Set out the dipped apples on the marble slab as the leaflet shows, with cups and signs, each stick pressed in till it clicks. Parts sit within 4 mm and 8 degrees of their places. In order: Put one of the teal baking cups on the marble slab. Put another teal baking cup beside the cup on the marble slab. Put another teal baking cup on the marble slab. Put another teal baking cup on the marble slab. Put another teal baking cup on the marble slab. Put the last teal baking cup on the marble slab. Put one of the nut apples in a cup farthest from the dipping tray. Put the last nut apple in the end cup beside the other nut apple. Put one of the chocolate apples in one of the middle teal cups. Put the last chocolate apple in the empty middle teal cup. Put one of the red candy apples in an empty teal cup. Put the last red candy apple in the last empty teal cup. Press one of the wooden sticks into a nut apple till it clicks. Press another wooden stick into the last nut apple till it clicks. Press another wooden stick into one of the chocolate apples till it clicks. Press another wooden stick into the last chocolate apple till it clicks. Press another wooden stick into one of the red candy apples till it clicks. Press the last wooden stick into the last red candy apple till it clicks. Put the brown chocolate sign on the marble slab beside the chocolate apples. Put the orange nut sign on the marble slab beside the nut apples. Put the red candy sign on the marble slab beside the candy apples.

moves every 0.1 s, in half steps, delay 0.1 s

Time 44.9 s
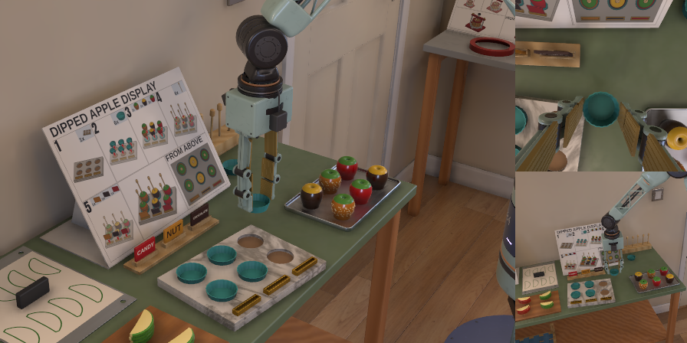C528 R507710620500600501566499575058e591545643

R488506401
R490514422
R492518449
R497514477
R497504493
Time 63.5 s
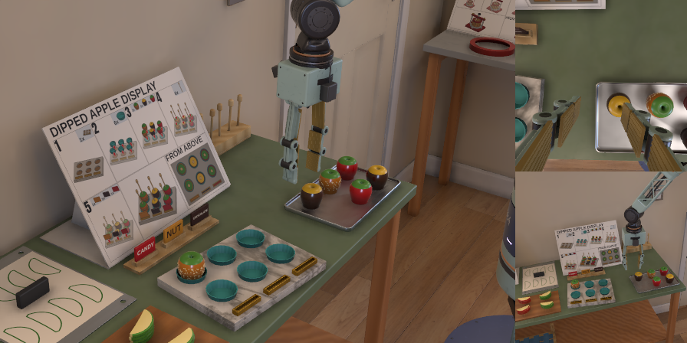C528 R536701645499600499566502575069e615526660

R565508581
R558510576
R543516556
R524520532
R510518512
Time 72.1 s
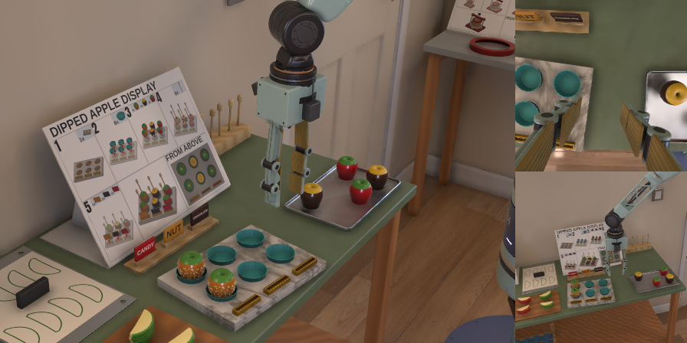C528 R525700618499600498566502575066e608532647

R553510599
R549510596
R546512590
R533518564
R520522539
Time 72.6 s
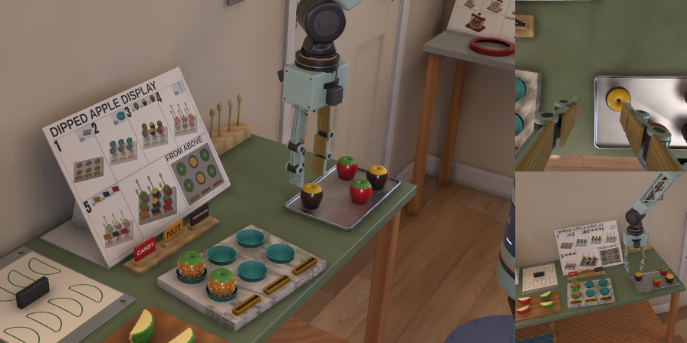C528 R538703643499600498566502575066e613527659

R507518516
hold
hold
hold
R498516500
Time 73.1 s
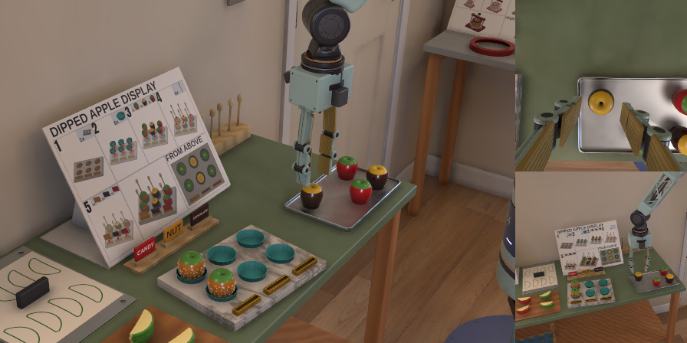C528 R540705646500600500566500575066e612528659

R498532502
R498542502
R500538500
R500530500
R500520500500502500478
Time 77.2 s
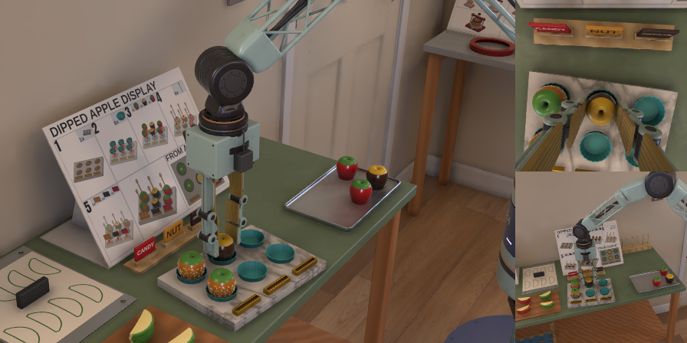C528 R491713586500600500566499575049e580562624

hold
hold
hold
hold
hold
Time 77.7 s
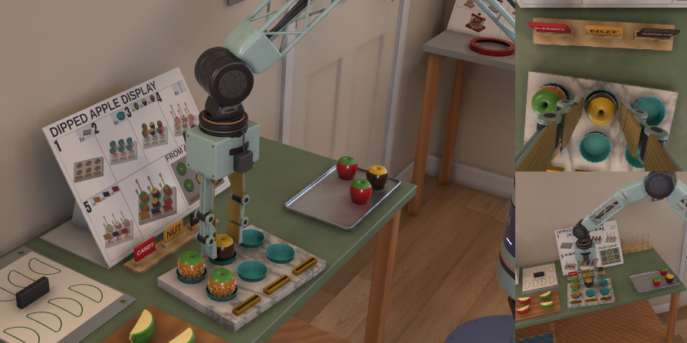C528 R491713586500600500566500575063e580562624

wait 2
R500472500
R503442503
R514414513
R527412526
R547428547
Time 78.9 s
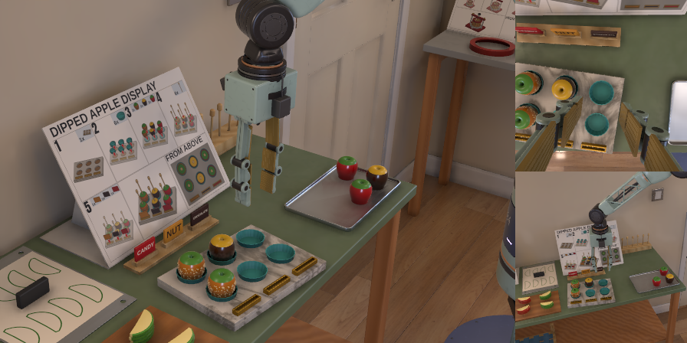C528 R511693605499600499566501575063e603537640

R582510577
R580510576
R578510576
R579512578
R580512576
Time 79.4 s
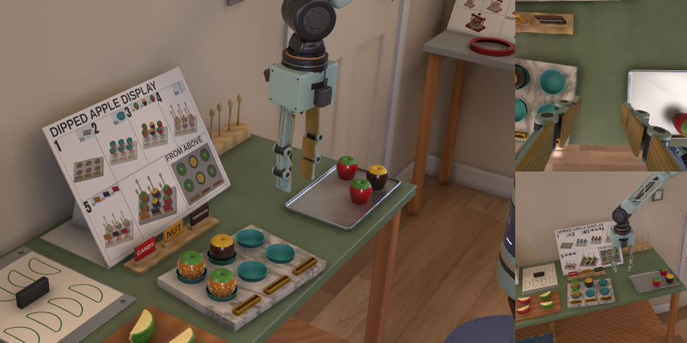C528 R532696625499600499566502575066e615527651

R578512576
R578510576
R580510576503500497503
R580510576
R580512576
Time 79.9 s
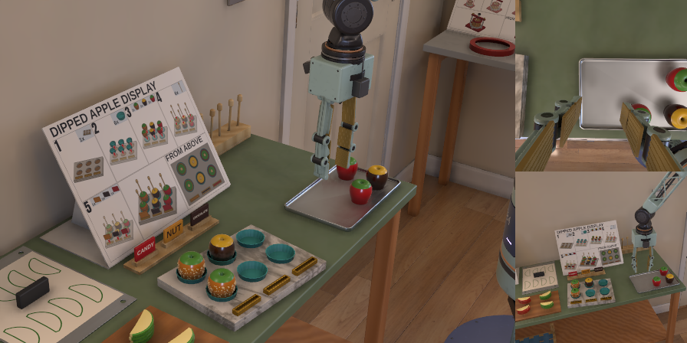C528 R553699645499600498566502575066e627520661

R578512576
R578512576
R576512574
R571514568
R553520550
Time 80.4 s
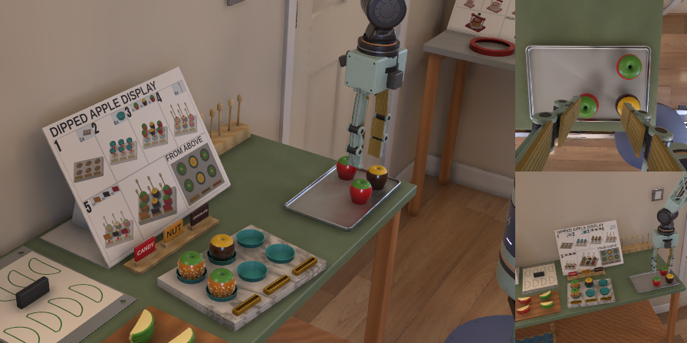C528 R574702665498600498566503575069e636516671

R531524529
R512518511
hold
hold
R500500500
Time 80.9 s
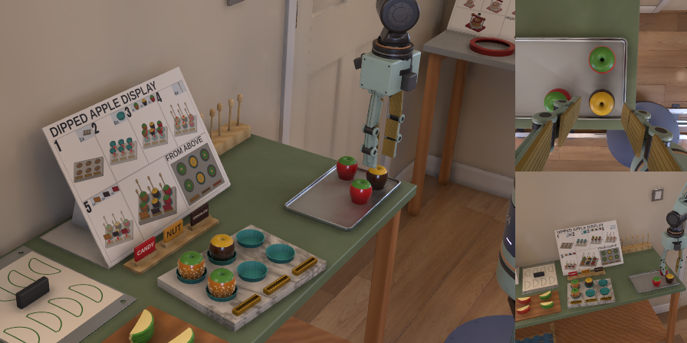C528 R580705671500600499566501575069e635516672

R500502502
R500516502
R500530502
R500540500
R500538500
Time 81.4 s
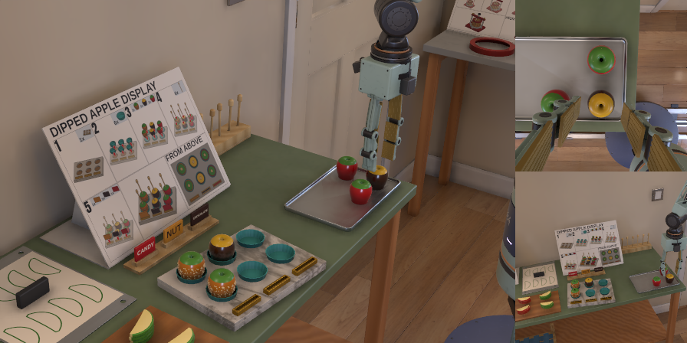C528 R580710671500600500566500575069e629519672

R500530500
R500518500502500500475
R500510500
R498508500
hold
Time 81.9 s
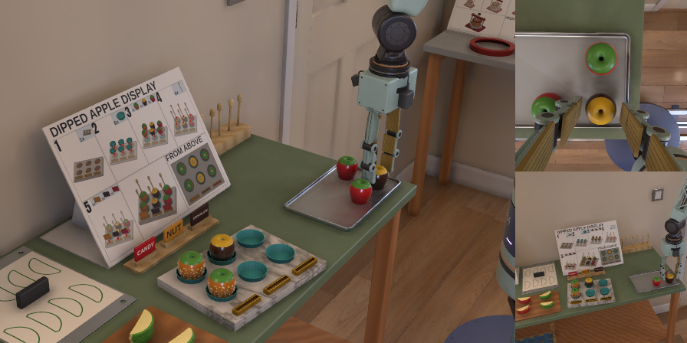C528 R580716671500600500566499575052e623522671

hold
hold
R500502500500500500492
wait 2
R498474498
R495444493
R486420479
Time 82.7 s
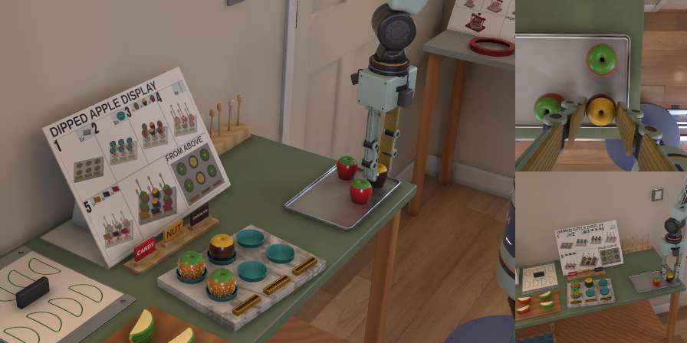C528 R579710670500600501566500575049e629519671

R469422461
R455438441
R444462425
R436486415
R435498413496500501500
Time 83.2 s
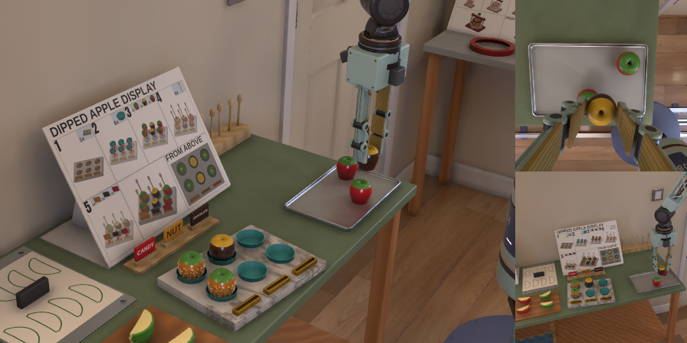C528 R568696654501600502566497575049e635516663

R433506412
R435506413
R433508412
R435508413
R435508413
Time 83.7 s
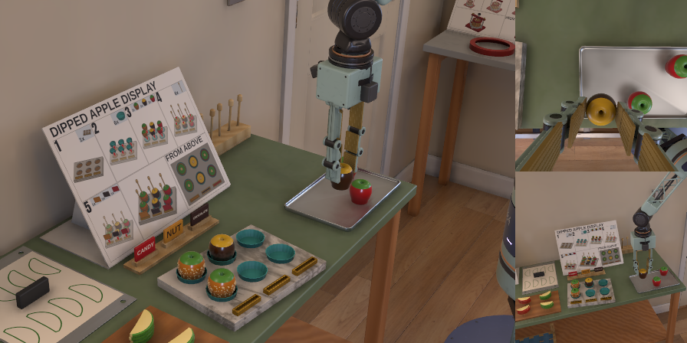C528 R550698632501600502566498575049e622523652

R435506413
R435506413
R435508413
R435508413
R433508412
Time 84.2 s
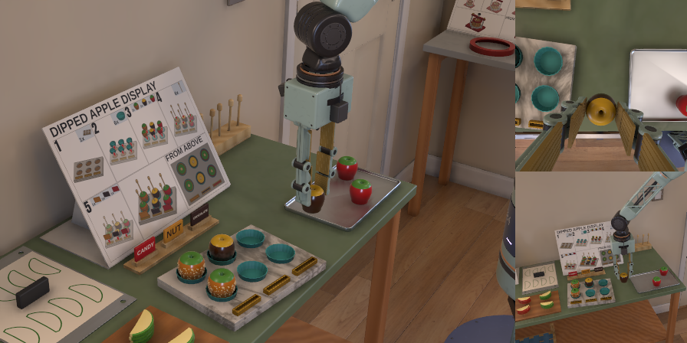C528 R533699609501600502566498575049e610532639

R433506412
R435508413
R435508413
R435510413
R436514417
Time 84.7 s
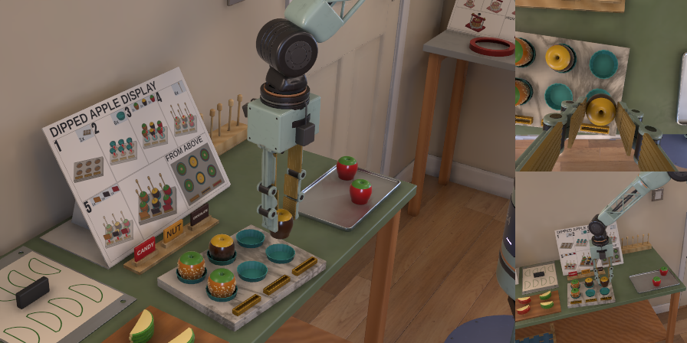C528 R516701586502600502566498575049e599544626

R442520424
R457528442
R473530464
R487520485
hold
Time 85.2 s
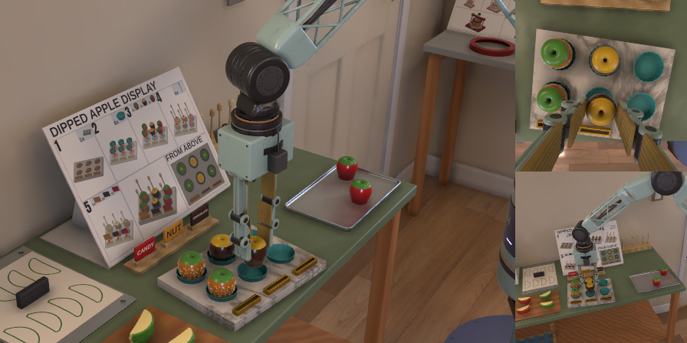C528 R506707573501600501566499575049e591554618

R500500500
hold
hold
hold
R500510500
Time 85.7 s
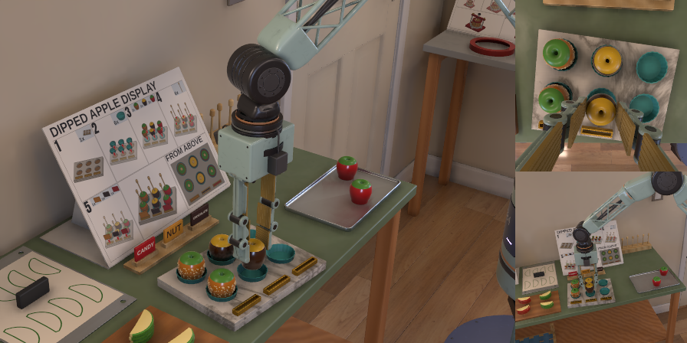C528 R506707573500600500566500575049e591554618

R502520500
R500526500
R500524500
R500520500
R502514500500500500513
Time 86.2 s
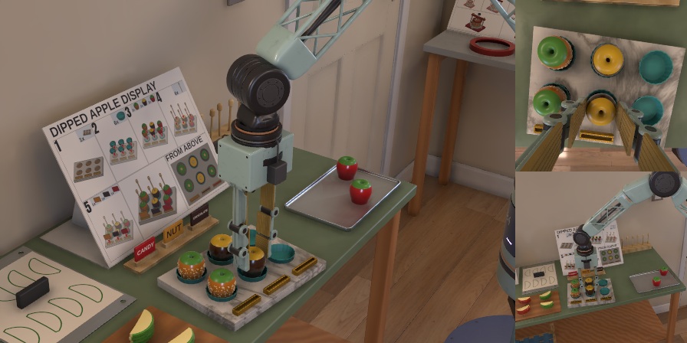C528 R506713573500600500566500575049e589557617

hold
hold
R500500500
hold
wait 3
R500472500
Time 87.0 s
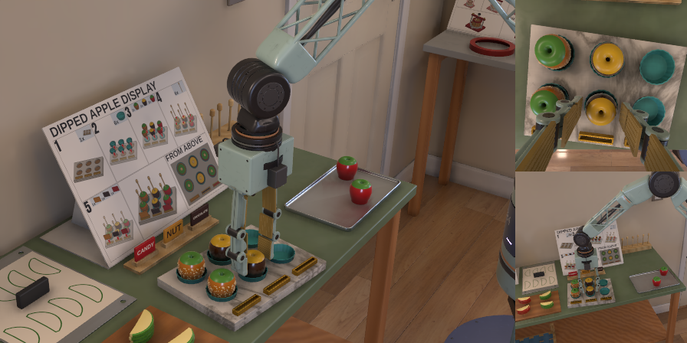C528 R506713573500600500566500575063e589557617

R502440502
R511414515
R522416529
R542444554
R559480576500500498503
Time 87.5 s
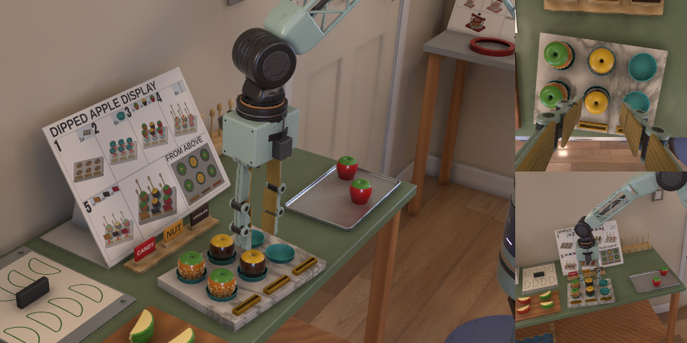C528 R509696577499600500566501575063e599545624

R567504590500500498503
R569506590
R569508588
R569510588
R569510588
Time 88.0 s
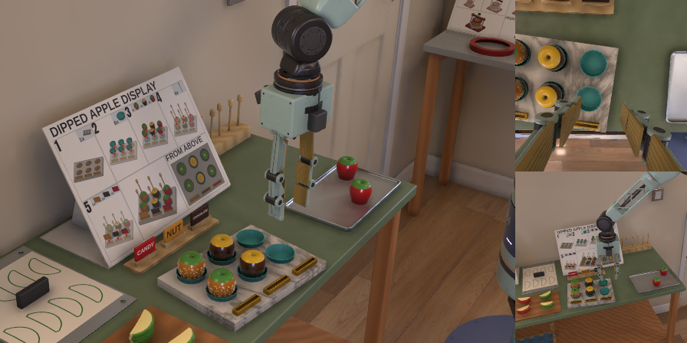C528 R527697600499600499566502575066e610533638

R567508590
R567508590
R569508588
R569510588
R567510588
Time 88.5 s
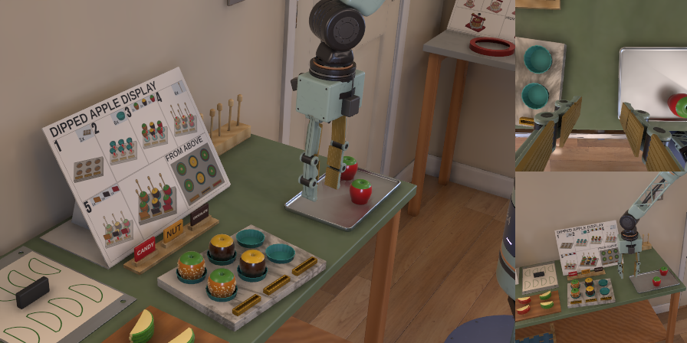C528 R545699624499600498566502575066e621524650

R567510588
R567508588
R565510587
R561512580
R547518559
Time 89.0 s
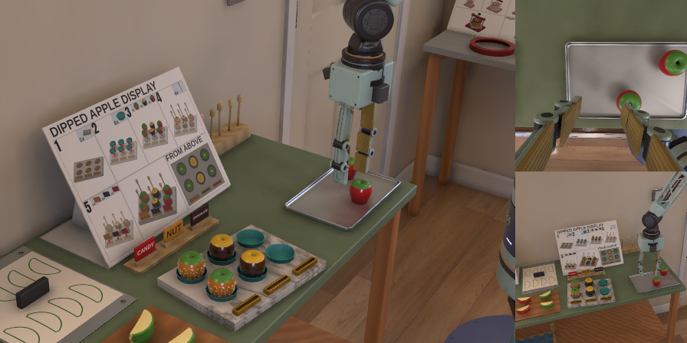C528 R563702647499600498566502575066e629519661

R527522534
R511518515
hold
hold
hold
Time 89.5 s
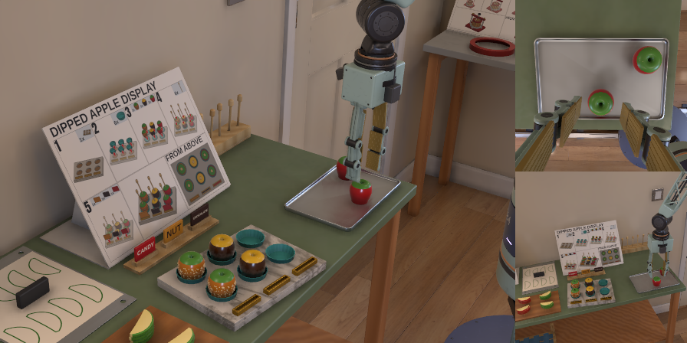C528 R568705653500600499566501575066e628519663

R498516500
R498532500
R498542500
R500538500
R502530500
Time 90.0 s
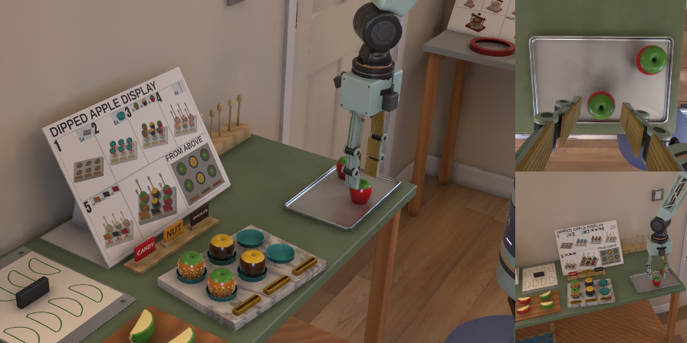C528 R568712653500600500566500575066e621523661

R500520500500500500478
R500510500
R498508500
R500504500
hold
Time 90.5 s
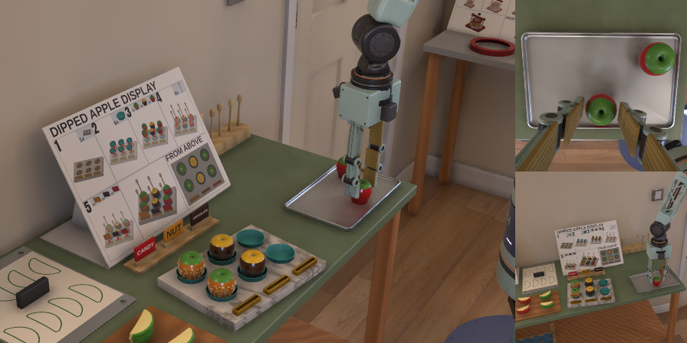C528 R568716653501600500566500575050e617525661

hold
hold
R500500500500500500492
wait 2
R483484486
R464468470
R441464451
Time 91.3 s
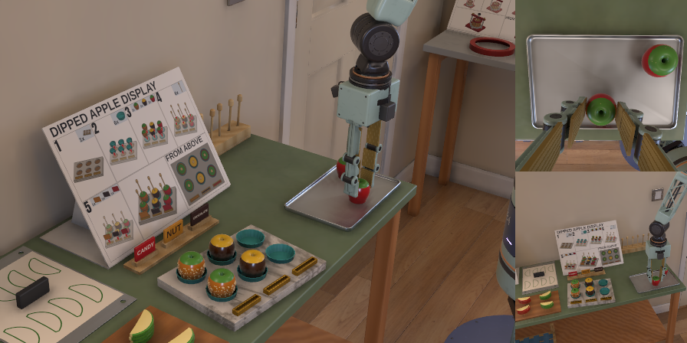C528 R564713650500600500566500575049e619524660

R423474439
R413482430
R411486428
R413488428
R413490428
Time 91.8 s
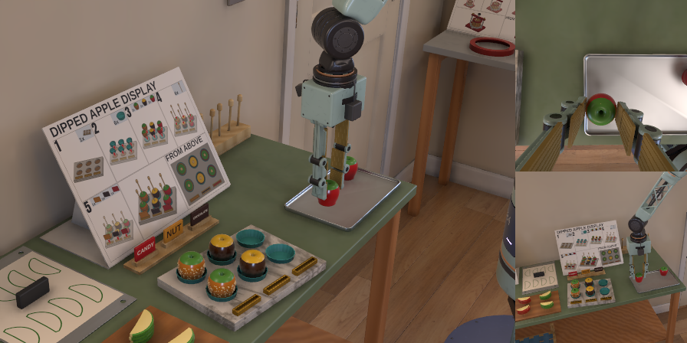C528 R542707633502600502566497575049e611530650

R413490428
R411488428
R413488428
R413490428
R415496431
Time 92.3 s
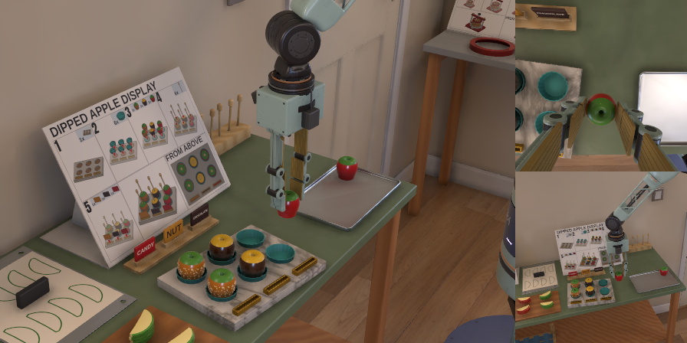C528 R519704614502600501566498575049e599539641

R420502436
R439512450
R460520467
R479516485
hold
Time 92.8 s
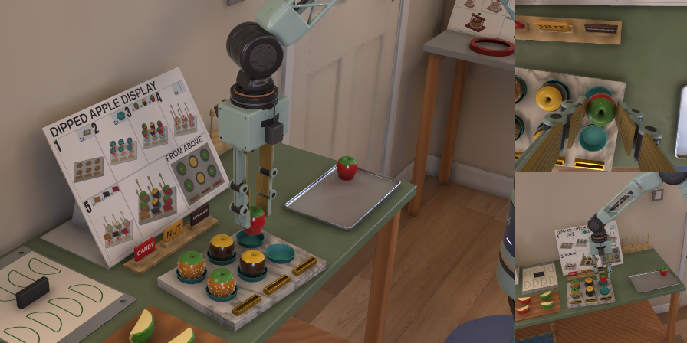C528 R505707602502600501566498575049e590549634

hold
hold
R502510500
R500520500
R500526500
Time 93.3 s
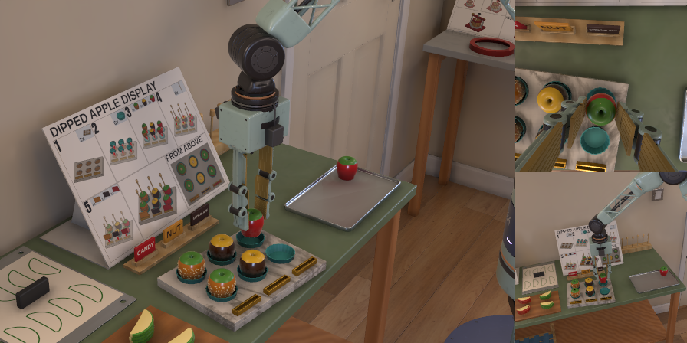C528 R505709602500600500566500575049e590549634

R500524500
R500518500
R500512500500500502513
hold
hold
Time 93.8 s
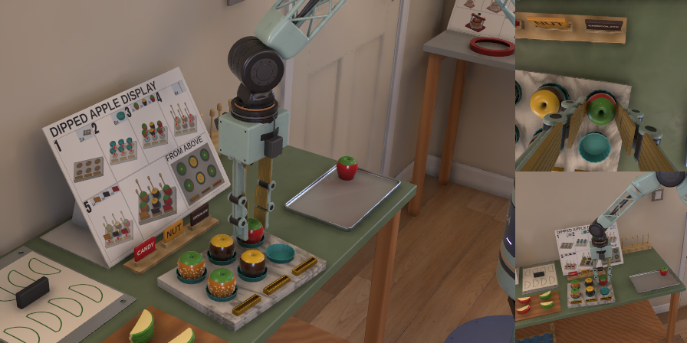C528 R505713602500600500566500575056e588550633

R500502500
hold
R500500500
hold
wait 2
R500472500
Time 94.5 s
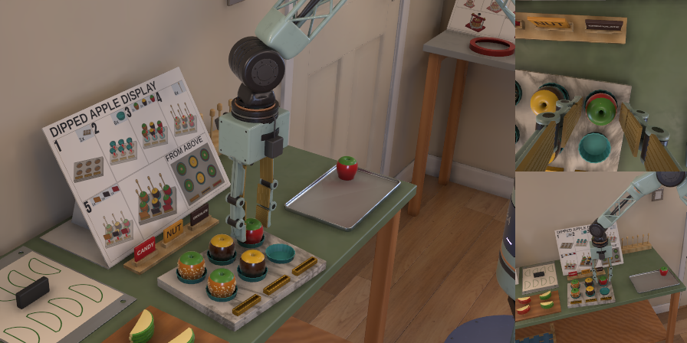C528 R505713602500600500566500575063e588551633

R502442502
R510414512
R519416527
R538442553
R556478575500500498503
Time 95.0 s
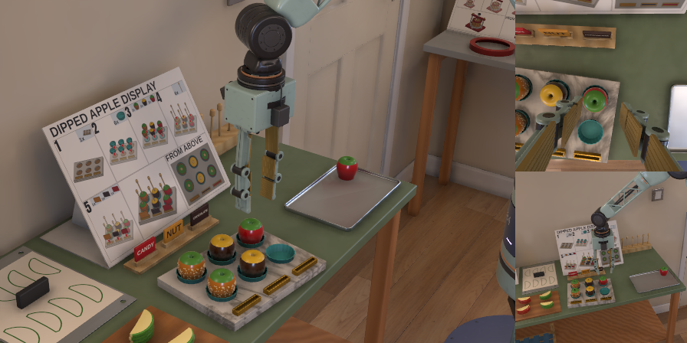C528 R510695608499600500566501575063e599540640

R563504587500502498503
R565508589
R565508589503500497500
R563508589
R565510589
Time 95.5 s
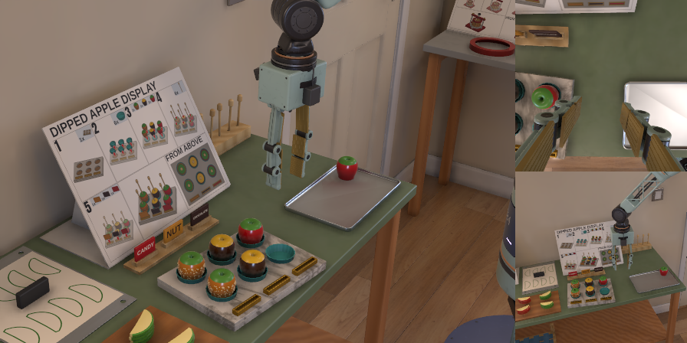C528 R527697631499600499566501575066e610530652

R565510589
R565510587
R565508587
R565510589
R563508589
